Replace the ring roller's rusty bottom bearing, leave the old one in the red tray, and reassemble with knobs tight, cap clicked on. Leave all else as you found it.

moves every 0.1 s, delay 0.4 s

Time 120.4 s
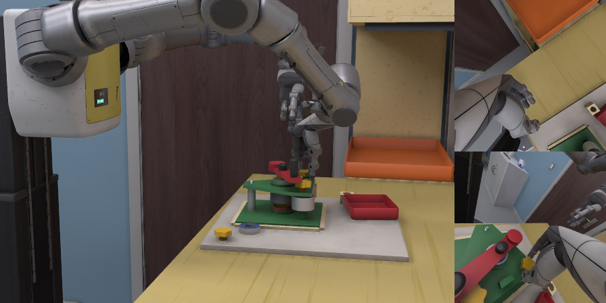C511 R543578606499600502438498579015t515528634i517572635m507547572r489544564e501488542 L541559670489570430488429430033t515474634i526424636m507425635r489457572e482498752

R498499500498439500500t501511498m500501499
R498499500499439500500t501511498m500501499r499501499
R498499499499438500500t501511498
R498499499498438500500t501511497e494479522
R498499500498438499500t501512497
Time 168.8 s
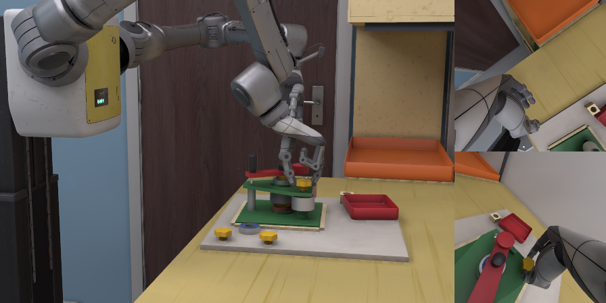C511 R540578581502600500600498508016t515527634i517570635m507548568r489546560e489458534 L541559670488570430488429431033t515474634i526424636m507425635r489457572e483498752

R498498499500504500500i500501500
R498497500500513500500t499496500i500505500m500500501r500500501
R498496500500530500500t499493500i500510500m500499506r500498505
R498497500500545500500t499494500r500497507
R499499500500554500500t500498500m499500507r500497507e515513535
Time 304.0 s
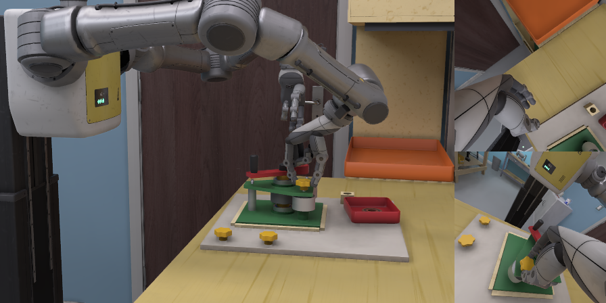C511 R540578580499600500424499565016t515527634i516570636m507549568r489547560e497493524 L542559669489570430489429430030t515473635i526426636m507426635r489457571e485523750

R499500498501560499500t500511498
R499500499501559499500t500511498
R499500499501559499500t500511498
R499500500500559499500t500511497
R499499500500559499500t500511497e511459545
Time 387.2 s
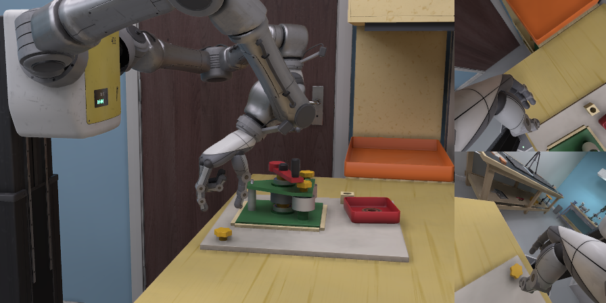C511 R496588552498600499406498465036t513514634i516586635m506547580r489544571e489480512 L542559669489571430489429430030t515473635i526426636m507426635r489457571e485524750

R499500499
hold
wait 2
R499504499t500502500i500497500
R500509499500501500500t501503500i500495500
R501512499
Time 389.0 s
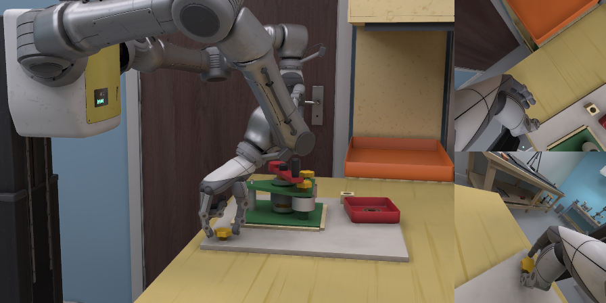C511 R496597552499600499406498467022t514523634i517575635m506547580r489544571e491488513 L542559669489571430489429430030t515473635i526426636m507426635r489457571e484523750

Rt500501500i500499500
R499499499t500506499i501493498m500500499r500500499
R499495499t501513497i502487496m500500496r500500497
R499488499t501517496i502484495
R498477500t501517496m500500497r500500497
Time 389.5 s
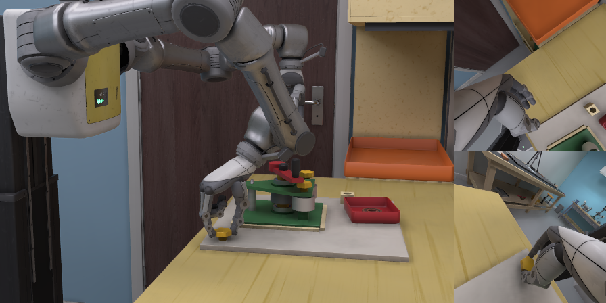C511 R497597552499600499406498467017t515527634i516571636m507547580r489544571e491488513 L542559669489571430489429430030t515473635i526426636m507426635r489457571e484523750

R498467500500498500500t501517495i502484495m500500497r500500497
R500458503500493500500t501517495m500500497r500500497
R502455507500486501500t501517495m500500497r500500497
R504461514500474501500t501517496m500500497r500501497e503472522
R507472520500462500500t501517496m500500497r500501497e510475535
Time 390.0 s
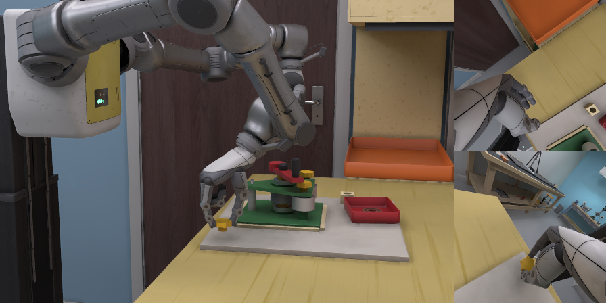C511 R496589552499600499406499466015t515528634i516570635m507547575r489544567e489482511 L542559669489571430489429430030t515473635i526426636m507426635r489457571e484523750

R508483526499452500500t501517496m500500497r500501497e514480543
R510492529499446500500t501517496m500500497e515487547
R510496530499444500500t501517495m500501497r500501498e512488545
R510497530500443500500t501517495e507486540
R509497530500443500500t501517495r499501499e503486534
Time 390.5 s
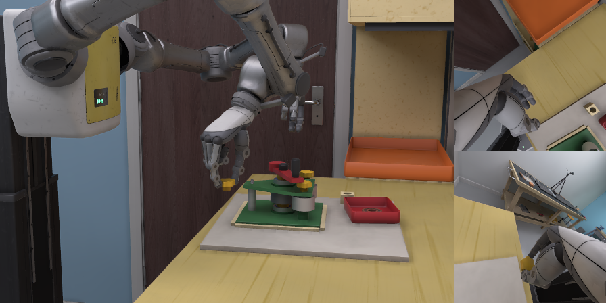C511 R499572558499600499430499429015t515528634i516570635m507547571r489545563e489470519 L542559669489571430489429430030t515473635i526426636m507426635r489457571e484523750

R509497530500443499500t501517496e499485527
R509497530501444499500t501517496e496485519
R509497529501444500500t501517496e494485510
R510497529500443500500t501517495
R510497529501444499500t501517495
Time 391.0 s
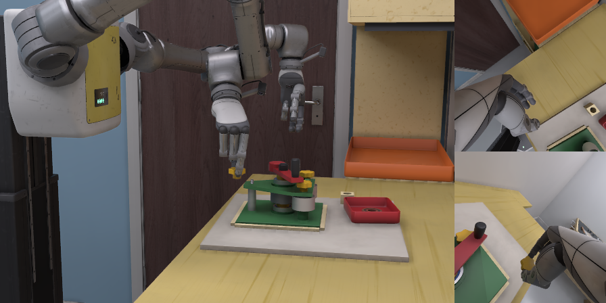C511 R505570576500600498534498406015t515528634i516570635m507548568r489546560e492460543 L542559669489571430489429430030t515473635i526426636m507426635r489457571e485523750

R509497527501448499500t501517495
R507497523501454499500t501517496e491492484
R505499518501464500500t501517496e493495487
R503502512501474500500t501517496e497500489
R502508507502485500500t501517495e503508493
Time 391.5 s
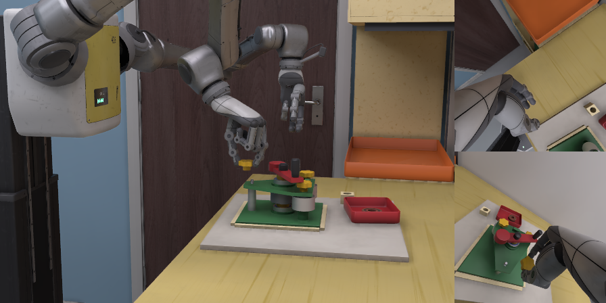C511 R510569592502600499597498477015t515528634i516570635m507548568r488546560e489454543 L542559669489571430489429430030t515473635i526426636m507426635r489457571e485523750

R501514502t501517495
R500514499501499500500t501517495
R499511499t501517496
R498506499t501517496
Rt501517496
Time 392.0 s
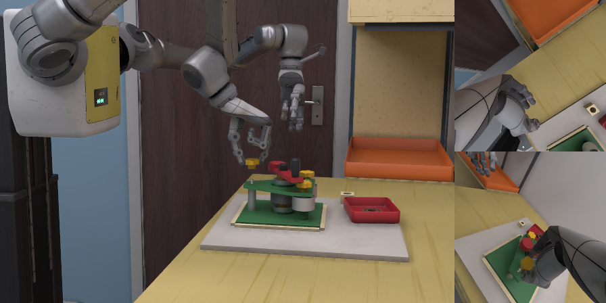C511 R512572598502600500598498518015t515528634i516570635m507548568r488546560e488454539 L542559669489571430489429430030t515473635i526426636m507426635r489457571e485523750

Rt501517495
Rt501517495
Rt501517495
R499501499t501517496
R499502498t501517496
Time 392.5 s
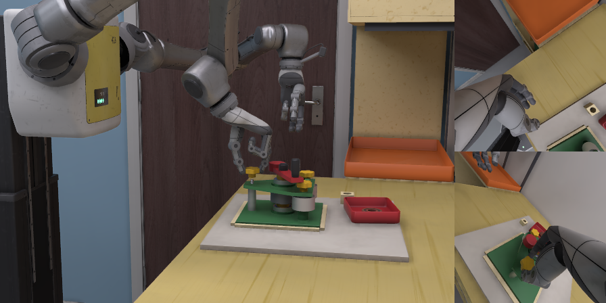C511 R512575598502600500598498518015t515528634i516570635m507548568r488546560e490457539 L542559669489571430489429430030t515473635i526426636m507426635r489457571e485523750

R499503498t501517496
R498503499t501517495
R498503499t501517495
R498502499500503500500t501517495
R499501499500515500500t501517496
R500500500500528500500t500516496
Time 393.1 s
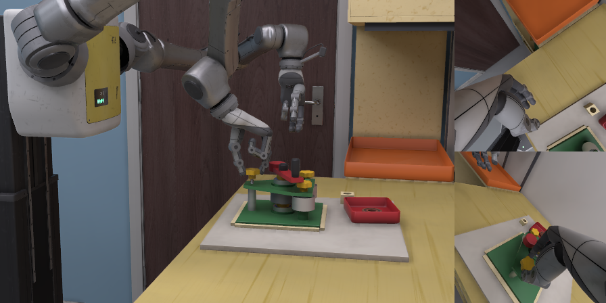C511 R513576598502600500598498518015t515528634i516570635m507548568r488546560e491459539 L542559669489571430489429430030t515473635i526426636m507426635r489457571e485523750

R499500500500535500500t500516496e510511527
R497500499500536500500t501517496
R498500500500536500500t501517495
R498499500499533500500t500516496
R498499500499521500500t500516496
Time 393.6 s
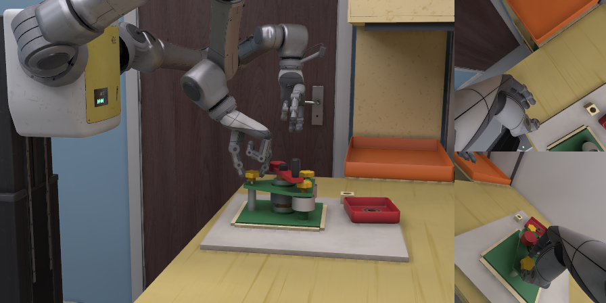C511 R513577598502600500600498492015t515528634i516570635m507548568r488546560e494462546 L542559669489571430489429430030t515473635i526426636m507426635r489457571e485524750

R499499500500509500500t500516496
R499499500t500516496
Rt500516496i503483495
R498499500500502500500t500516496
R499499499500518500500t500516496
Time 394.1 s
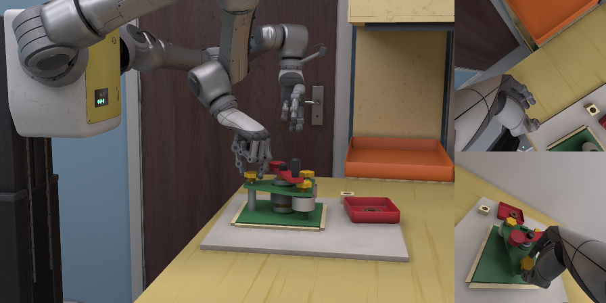C511 R512578598502600499583498444015t515528634i516570635m507548568r488546560e497467553 L542559669489571430489429430030t515473635i526426636m507426635r489457571e485524750

R499499499500536500500t500516496
R499499499500548500500t500516496
R499499499500554500500t500516496e508523510
R499499498500558500500t500516496
R499499498500558500500t500516496
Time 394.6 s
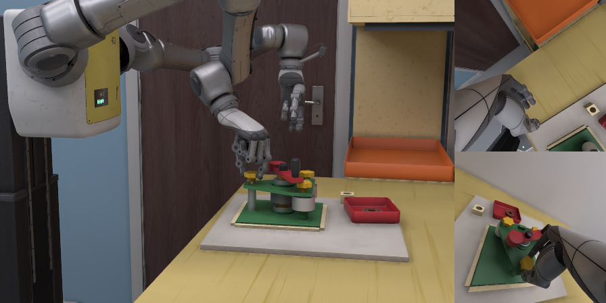C511 R512578597501600499571498430015t515528634i517570635m507548568r488546560e498470556 L542559669489571430489429430030t515473635i526426636m507426635r489457571e485524750

R498499498500558500500t500517496
R498500498500558500500t500517495
R498500498501558500500t500517495e503522479
R498499498501558500500t500517495i502484495
R499499499501558500500t500517495
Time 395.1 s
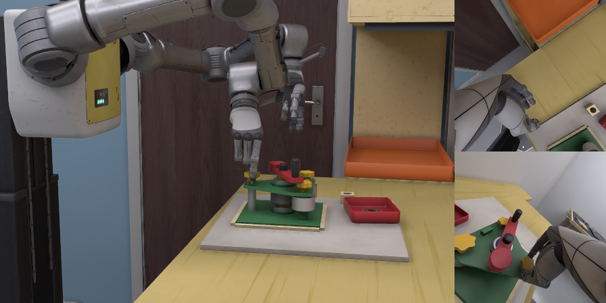C511 R512578597500600498481498402015t515528634i517570635m507548568r488546560e502482556 L542559669489571430489429430030t515473635i526426636m507426635r489457571e485524750

R499499499501558500500t501518495
R499499498501558500500t500517495
R498499498501558500500t500517495
R498499499501558500500t500517496e483503450
R498499499501558500500t500517495
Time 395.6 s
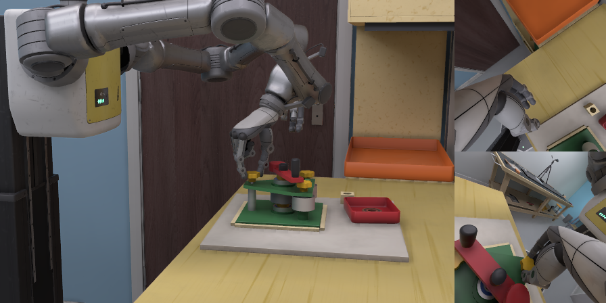C511 R512578598498600499406498467015t515528634i517570635m507548568r488546560e502492540 L542559669489571430489429430030t515473635i526426636m507426635r489457571e485523750

R499499499501558500500t501518495
R499499498501559499500t501518495
R498499498501559499500t501517495
R498499499501558499500t500517496
R498499499501558499500t500517496
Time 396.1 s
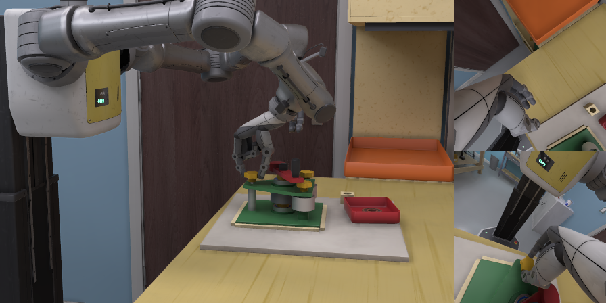C511 R512578598498600500424499565015t515528634i517569635m507548568r488546560e493492516 L542559669489570430489429430030t515473635i526426636m507426635r489457571e484523750

R498499500501558499500t500517496
R498499501502558499500t500517496e504434552
R498498502501558499500t500517495e508447561
R499498500500558499500t501518496i502486496e511473550
R499499498499557499500t501519495i502486495e514499533
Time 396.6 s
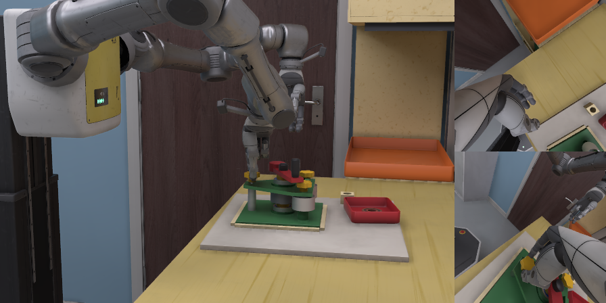C511 R512578598500600501518499598015t515528634i517570635m507548568r488546560e485473510 L542559669489571430489429430030t515473635i526426636m507426635r489457571e484523750

R498499497498552499500t501519495e516518518
R497500497498544499500t502519495e517528509
R497500498498527499500t502518496e512522505
R497499499t501517496i502484495
R497499499t501517496i503484495
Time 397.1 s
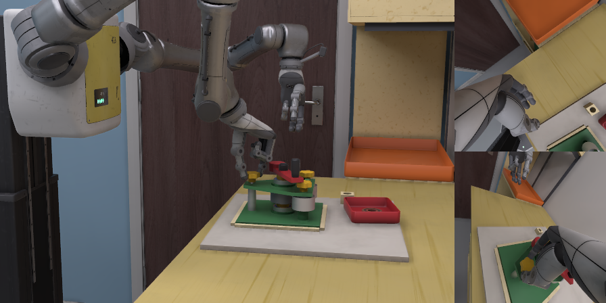C511 R513578598501600503593498536016t515526634i516568635m507548567r488546560e490462530 L542559669489571430489429430030t515473635i526426636m507426635r489457571e485524750

Rt501516496
Rt501512498i502488497
Rt500504499i500496499
R499499500500498500500t500499500i499500500
R499499500500497500500
